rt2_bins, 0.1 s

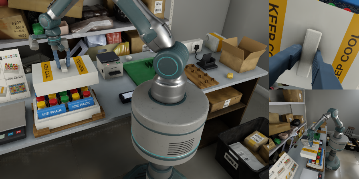R 396 479 244, 0 0 -100, -15 99 0, 29. Base. Camera -651 340 790, 79 -21 -58, -25 -97 1

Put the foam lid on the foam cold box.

0 109 131 127 128 127 129 179 128 128 128
